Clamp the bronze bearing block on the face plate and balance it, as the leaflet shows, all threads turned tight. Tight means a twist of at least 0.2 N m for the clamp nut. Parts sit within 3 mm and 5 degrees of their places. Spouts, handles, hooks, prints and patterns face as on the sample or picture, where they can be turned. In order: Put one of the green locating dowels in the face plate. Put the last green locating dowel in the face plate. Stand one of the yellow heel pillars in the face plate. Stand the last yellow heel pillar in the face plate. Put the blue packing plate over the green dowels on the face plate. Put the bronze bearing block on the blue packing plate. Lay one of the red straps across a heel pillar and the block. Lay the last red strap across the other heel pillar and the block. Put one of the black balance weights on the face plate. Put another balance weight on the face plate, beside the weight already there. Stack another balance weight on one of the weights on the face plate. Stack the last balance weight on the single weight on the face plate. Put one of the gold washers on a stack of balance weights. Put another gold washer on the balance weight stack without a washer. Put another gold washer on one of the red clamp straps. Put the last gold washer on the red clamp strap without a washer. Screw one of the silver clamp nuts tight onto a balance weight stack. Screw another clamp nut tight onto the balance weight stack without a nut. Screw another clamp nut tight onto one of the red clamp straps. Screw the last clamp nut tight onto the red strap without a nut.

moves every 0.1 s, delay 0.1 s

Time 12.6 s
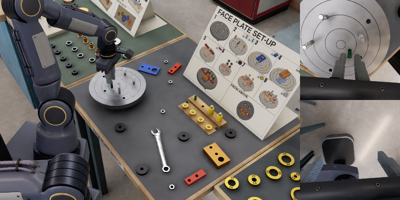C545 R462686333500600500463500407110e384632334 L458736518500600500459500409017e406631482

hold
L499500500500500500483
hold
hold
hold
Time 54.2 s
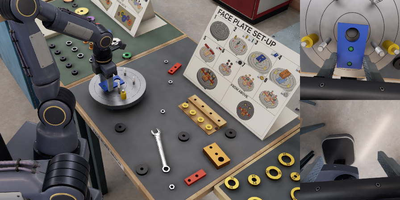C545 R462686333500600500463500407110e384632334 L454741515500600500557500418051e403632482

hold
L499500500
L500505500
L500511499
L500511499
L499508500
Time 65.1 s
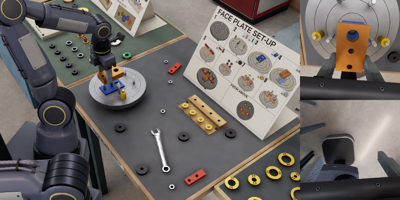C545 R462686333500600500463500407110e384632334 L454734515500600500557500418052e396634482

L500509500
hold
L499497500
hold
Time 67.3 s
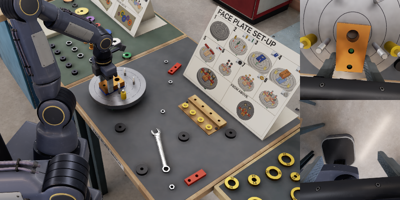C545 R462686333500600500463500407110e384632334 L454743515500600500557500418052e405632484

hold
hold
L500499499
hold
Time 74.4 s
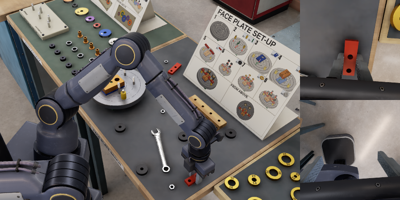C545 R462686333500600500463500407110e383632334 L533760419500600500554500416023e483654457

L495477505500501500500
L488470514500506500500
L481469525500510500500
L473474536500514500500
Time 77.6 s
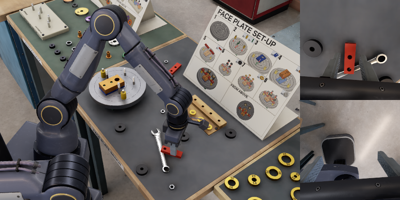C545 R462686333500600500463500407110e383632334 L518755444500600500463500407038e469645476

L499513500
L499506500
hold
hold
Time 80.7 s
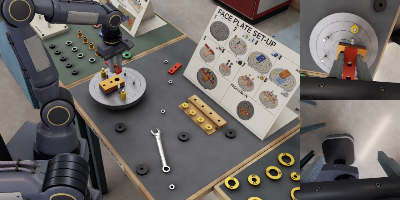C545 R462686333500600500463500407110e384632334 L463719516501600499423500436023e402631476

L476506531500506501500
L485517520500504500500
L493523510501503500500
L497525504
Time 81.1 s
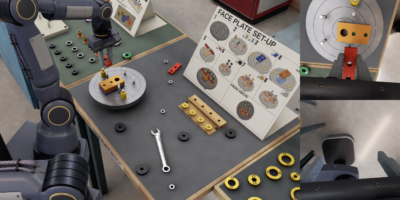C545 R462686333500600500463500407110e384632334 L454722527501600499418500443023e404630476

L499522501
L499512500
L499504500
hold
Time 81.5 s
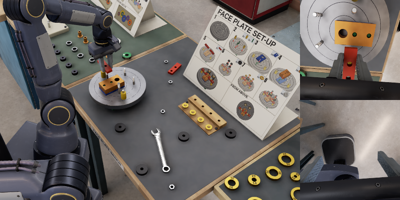C545 R462686333500600500463500407110e384632334 L454730528500600500418500443023e409630478

hold
L500502499500499500500
L500505499500498500500
L500507500
L499507500
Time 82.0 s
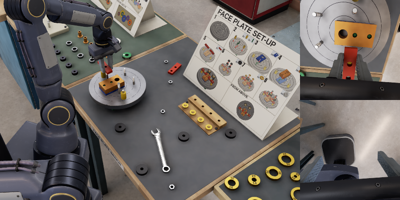C545 R462686333500600500463500407110e384632334 L454732527500600500419500442023e411630479

hold
L499503500
hold
hold
L499500500
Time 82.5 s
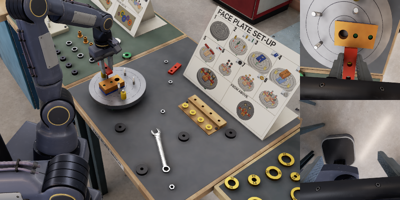C545 R461686333500600500463500407110e384632334 L454732527500600500419500442023e411630479

L499497500
L499494500
L499492500
L499494499
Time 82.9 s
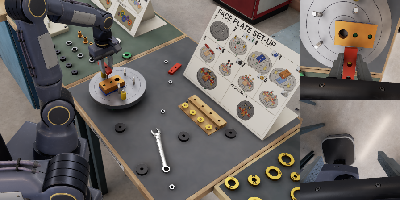C545 R462686333500600500463500407110e384632334 L454731528500600500419500442023e410630479

L499497499
hold
hold
L500502500
L500505500500501500500
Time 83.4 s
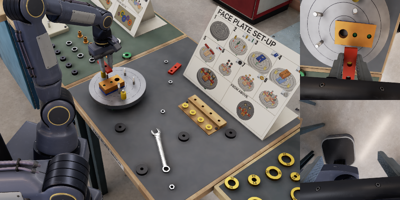C545 R462686333500600500463500407110e384632334 L454731527500600500419500442023e410630478

L499507500
L499506500
L499503500
hold
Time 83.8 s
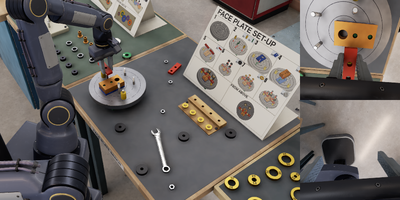C545 R462686333500600500463500407110e384632334 L454732527500600500418500443023e411630479

hold
L499500500
L499496500
L499493500
L499492500
L500495500
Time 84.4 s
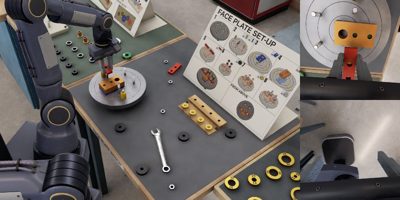C545 R462686333500600500463500407110e384632334 L454731527500600500418500443023e410630479

hold
hold
L499499500
hold
L499502500
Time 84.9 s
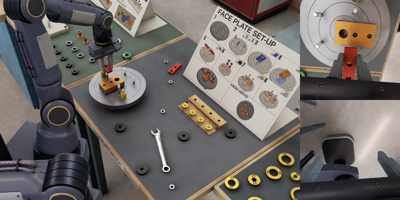C545 R462686333500600500463500407110e384632334 L454730528500600500418500443023e409630479

L499505500
L500505500
L501502500
L500500501
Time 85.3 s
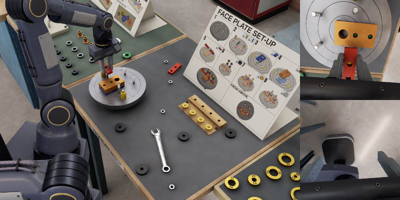C545 R462686333500600500463500407110e384632334 L454732528500600500418500443023e411630479

hold
L498499501
L497499500
hold
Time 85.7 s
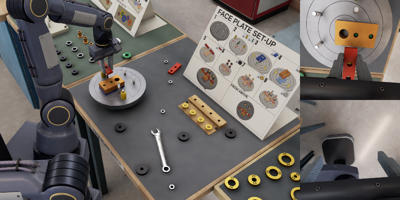C545 R462686333500600500463500407110e384632334 L454732528500600500418500443023e411630479

L498499499
L498499498
hold
L499499498
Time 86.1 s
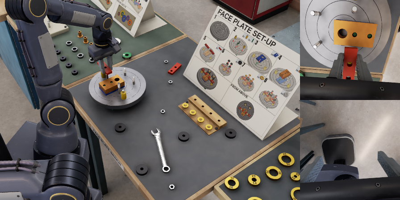C545 R462686333500600500463500407110e384632334 L453732527500600500418500443023e410630479

L500499498
hold
L501499499
L501499500
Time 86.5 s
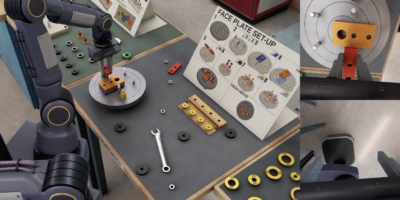C545 R462686333500600500463500407110e384632334 L454732527500600500418500443023e410630479

L501499500
L501499501
L501499501
L500499502
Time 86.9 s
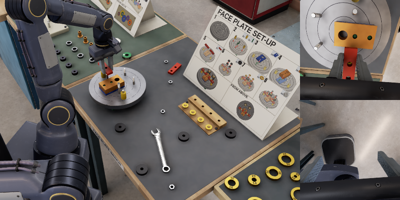C545 R462686333500600500463500407110e384632334 L454732527500600500418500443023e411630479

hold
L498502500
L497504499
hold
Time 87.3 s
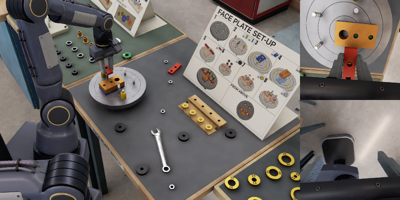C545 R462686333500600500463500407110e384632334 L454732528500600500418500443023e411630479

hold
L498500499
L498496499
L498493500
L499492500
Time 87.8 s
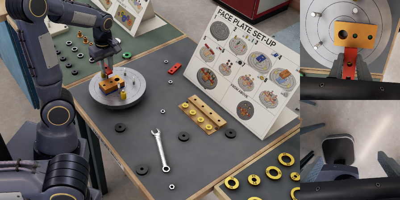C545 R462686333500600500463500407110e384632334 L454732527500600500418500443023e410630479

L499495500
hold
hold
hold
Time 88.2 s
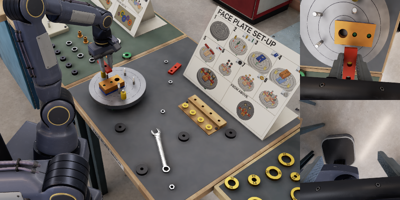C545 R462686333500600500463500407110e384632334 L454730527500600500418500443023e409630478

L500499499498500499500
L501499499497500498500
L501500499496500497500
L500500499496500497500
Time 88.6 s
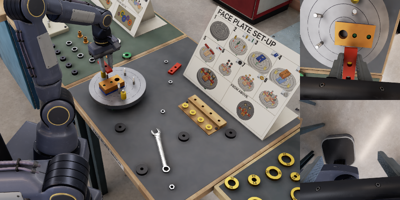C545 R462686333500600500463500407110e384632334 L454730527503600496418500443023e410630479

L500500499496501497500
L500500499496501497500
L500500499
hold
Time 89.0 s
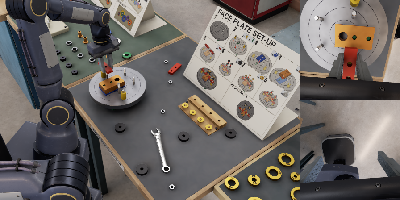C545 R462686333500600500463500407110e384632334 L455731527506599491418500443023e411630480

hold
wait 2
L499502500
L499505499
L499507499
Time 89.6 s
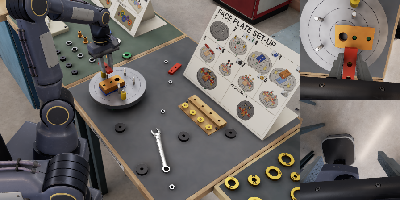C545 R462686333500600500463500407110e384632334 L455731527506599491418500443023e411630480

L499507500
L499505500
hold
hold
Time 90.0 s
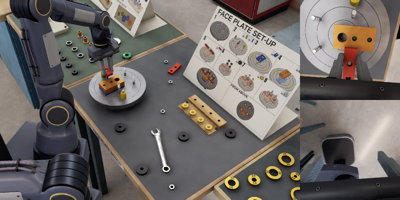C545 R462686333500600500463500407110e384632334 L455734527506599491418500443023e413630481

hold
L499505500
L499511500
L500512500
L500508500
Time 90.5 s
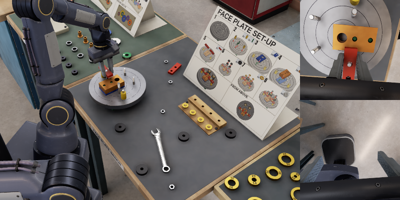C545 R462686333500600500463500407110e384632334 L454737527506599491418500443023e417630482

L499504499
hold
hold
L499500500500500500510
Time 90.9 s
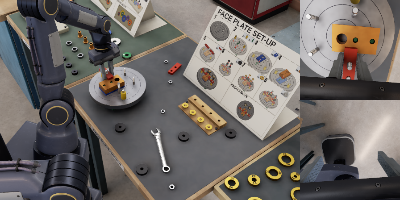C545 R462686333500600500463500407110e384632334 L455739527506599491418500443023e418630482

L499500500500500500508
hold
hold
hold
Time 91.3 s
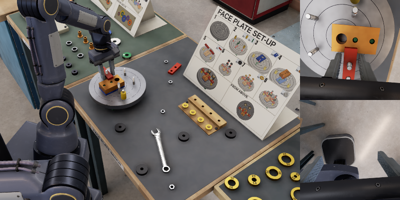C545 R462686333500600500463500407110e384632334 L454739527506599491418500443033e418630482

hold
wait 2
L500489500
L500477500
L504466502500495500500
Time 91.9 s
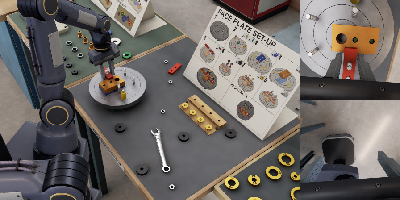C545 R462686333500600500463500407110e384632334 L455736527506599491418500443031e414630481

L512465506500489500507
L525475512501480501500
L536490516501471501500
L542504519501466502500
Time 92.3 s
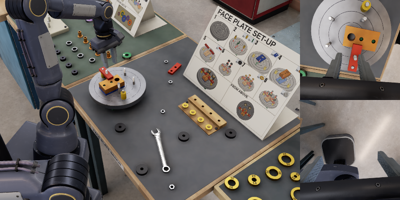C545 R461686333500600500463500407110e384632334 L462724530507600493431500427031e416630481

L545511521501463502500
L545513521501463501500
L545513520501463501500
L543512520501463502500
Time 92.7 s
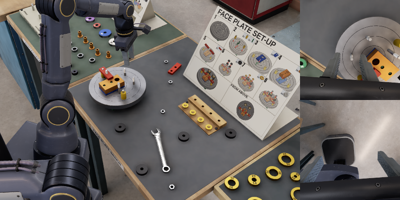C545 R462686333500600500463500407110e384632334 L481729539506600498477500403038e438633486

L544513521500462502500
L544513521500462502500
L543512520500463501500
L543512519500464501500
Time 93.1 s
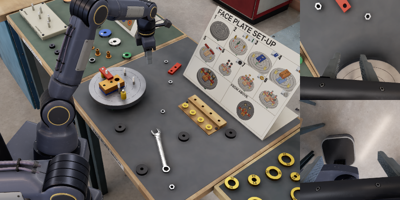C545 R462686333500600500463500407110e384632334 L500735547503600501532500405038e460644490

L541513519499464501500
L537516516499468501500
L529519513499475501500
L517521508500484500500
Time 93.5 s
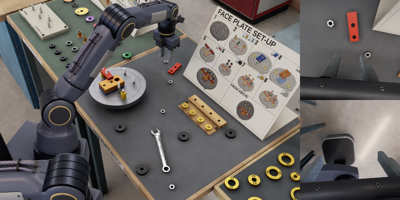C545 R462686333500600500463500407110e383632334 L516740554500600500569500428038e473656493

L507520504500492499500
L501511501
L499503500
hold
